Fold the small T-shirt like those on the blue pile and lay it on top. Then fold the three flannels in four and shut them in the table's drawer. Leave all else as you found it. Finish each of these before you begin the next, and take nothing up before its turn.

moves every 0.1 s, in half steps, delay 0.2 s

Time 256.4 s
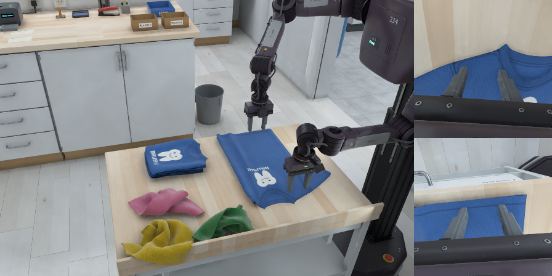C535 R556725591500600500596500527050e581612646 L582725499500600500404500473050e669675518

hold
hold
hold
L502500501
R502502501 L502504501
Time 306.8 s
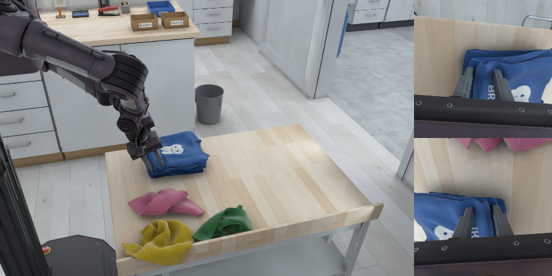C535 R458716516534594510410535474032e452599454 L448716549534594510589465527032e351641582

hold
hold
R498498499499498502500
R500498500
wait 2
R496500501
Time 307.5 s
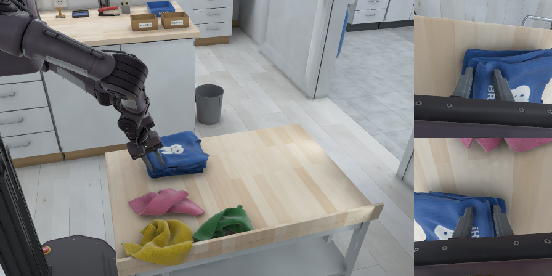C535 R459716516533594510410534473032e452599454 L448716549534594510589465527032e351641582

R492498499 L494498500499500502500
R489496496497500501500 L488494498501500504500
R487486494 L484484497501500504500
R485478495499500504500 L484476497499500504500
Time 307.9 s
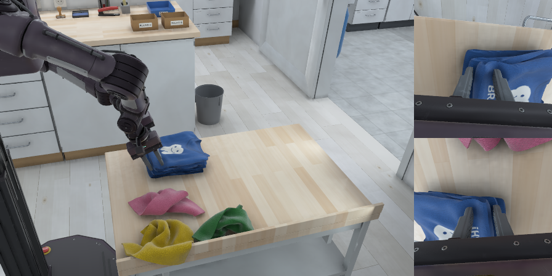C535 R458716516533594510410534473032e452599454 L448716549533594510590466527032e351641581

R485472495499500504500 L484470497498500506500
R485468495499500504500 L484468497498500506500
R485470493499500504500 L488470498498500506500
R485472493499500504518 L490474499500500506518
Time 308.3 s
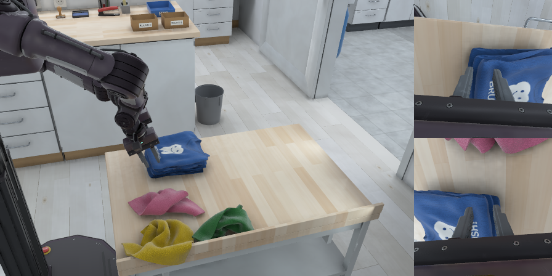C535 R455710515530595509409531472032e453597451 L444710548529595509591470528032e347641581

R490474486499502504500 L493476502
R492474479499504504500e506480481 L497476510499500504500
R497472465501508504500e506474468 L497478516
R501472452503510505500 L497478522499500504500
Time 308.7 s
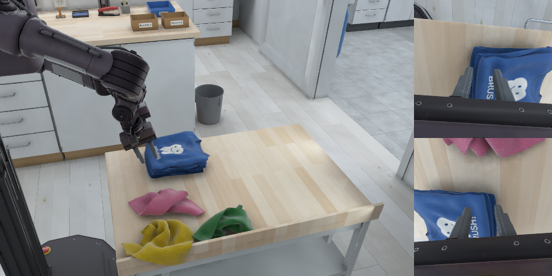C535 R453704512527596508408528474050e454593448 L443705549526596508592473528048e346641579

R506472437503514505500 L499476529499500504500
R507472427502518507500 L500476534498500506500
R510470417502520507500 L499478535
R514470414503520505500 L500478540499500504500
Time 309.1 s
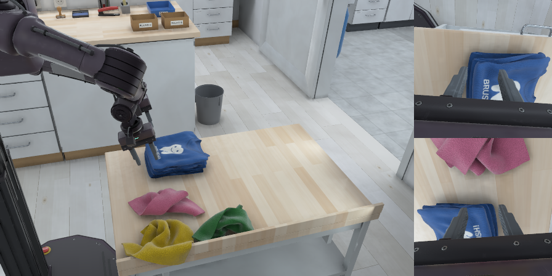C535 R454698499524597507404525484050e453588433 L443700555522597507593477528050e343642575

R514470412504520506500e466462411 L498478544499500504500
R515472410504522506500e458462415 L498478544499500504500
R515474410503522505500e452468417 L498480544501500504500
R514476412503520505500e447472426 L499482542501500504500
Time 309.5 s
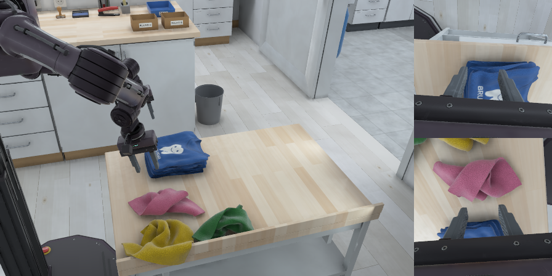C535 R457692480521598506402521500050e446580413 L443695564520598506594480528050e343643569

R514478420503520505500 L500484540499498504500
R513480428501518503500 L498486537
R512482439501516503500 L500488534499500502500
R510484451501514503500 L499490527
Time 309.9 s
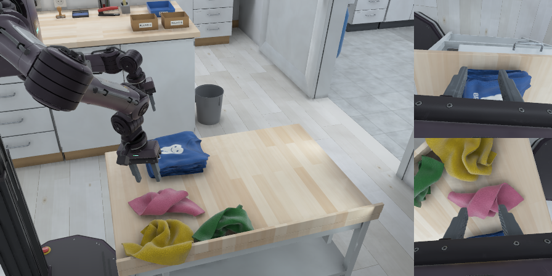C535 R461687461518598505403517515050e433575398 L444692573517598505594482529050e345644564

R507490465499508502500 L498492518499500502500
R503494478499504502500 L498494512
R499496489
R497498497500502500500
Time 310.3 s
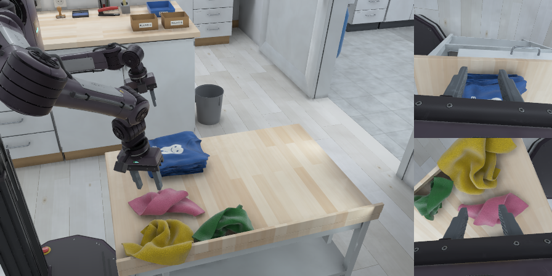C535 R463685453516599505404515522050e427573393 L444690577515599505595484528050e347644562

hold
R497498501
hold
hold
R497498503
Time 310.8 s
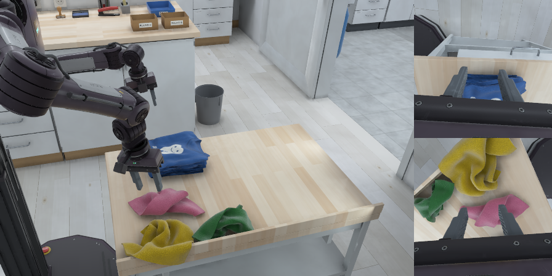C535 R463685452516599505404515523050e426573393 L444690577515599505595484528050e347644562

hold
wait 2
R494502504500502500492
R493504508500504500500
R489510513501510503500
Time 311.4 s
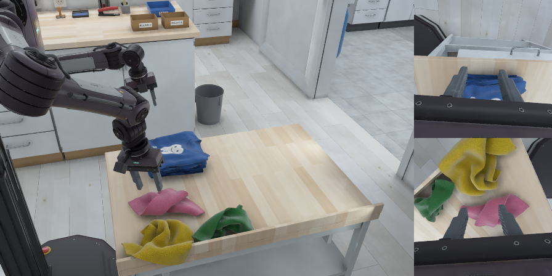C535 R462685453516599505404515524050e427573393 L444690577515599505595484528050e347644563

R484518522501516504500
R478524529501520504500
R474530534503524505500
R474532536503526505500
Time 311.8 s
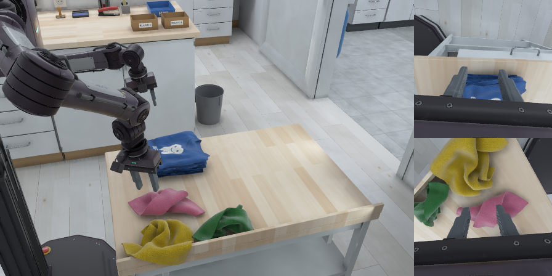C535 R460688456514599504406512532042e430574395 L444690577515599505595484528050e347644563

R473530537502526507500e539518542
R473530537502528507500
R474532536500528506500 L497500503
R472532535500526506500
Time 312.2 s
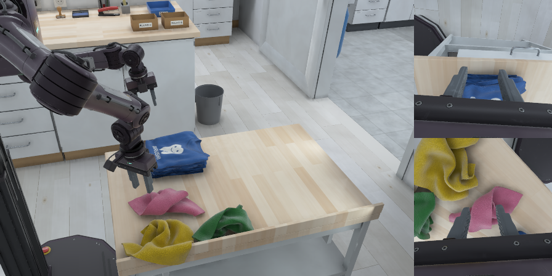C535 R454697465510599503415507553042e439580405 L444690577515599505595484528050e346643563

R472532535501526504500
R472532535501526504500
R473532537500526506500
R474532536500526506500
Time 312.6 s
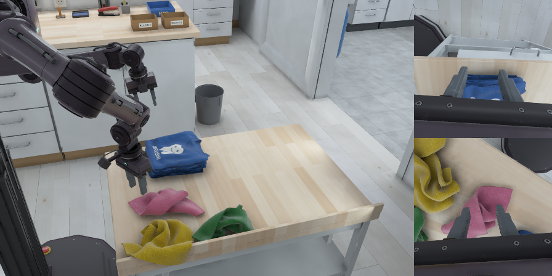C535 R449703472506600501426504567042e443585411 L444690577515599505595484528050e346643563

R474530536500526506500e513532542
R477524530499522504500e511526537
R482520523499518504500e506522527
R487514515499512502500e503516518
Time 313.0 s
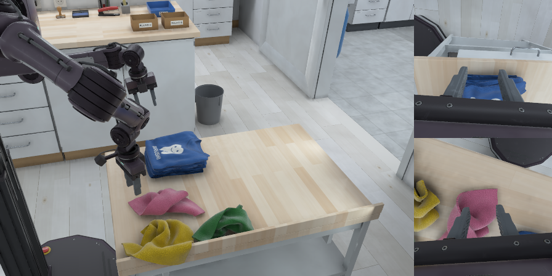C535 R444711480502600500442501581042e446594421 L444690577515599505595484528050e346643563

R491506508500506500500e503508511
R495502503
R497500501
R497498501500500500500
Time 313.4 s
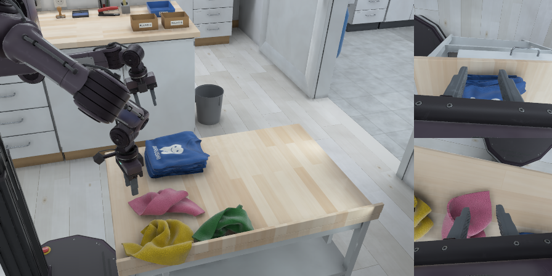C535 R442713482501600500447501585042e447596424 L444690577515599505595484528050e346644563

R497498501
hold
R500504500
R501510498
R501518496
R504526495
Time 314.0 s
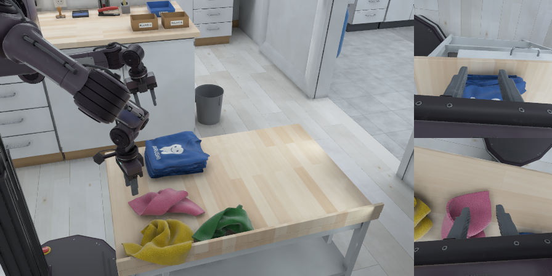C535 R442714482501600500447501585042e446597424 L444690577515599505595484528050e346644563

R504530495502498501500
R504532495
R504532495
R504528495500500500500
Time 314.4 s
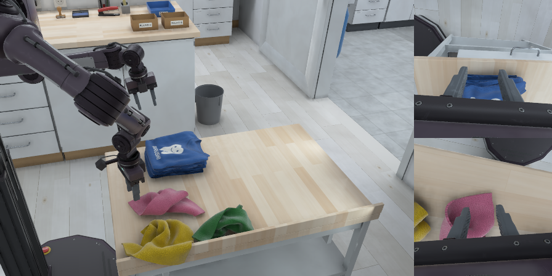C535 R443719481500600500447500585042e446599425 L444690577515599505595484528050e346644563

R501520496
R501512498
R500506500
hold
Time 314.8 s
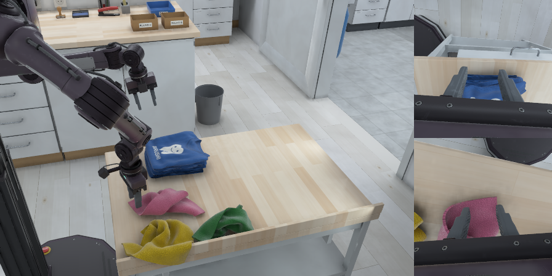C535 R444725480500600500446500584042e445602427 L444690577515599505595484528050e346644563

hold
R498498499
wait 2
R498500499
R498502499
R497506501
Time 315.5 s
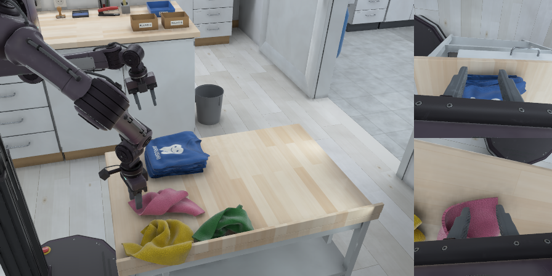C535 R444726480500600500446500584042e445602427 L444690577515599505595484528050e346644563

R497506501
R497506501
R497506501
R497504501
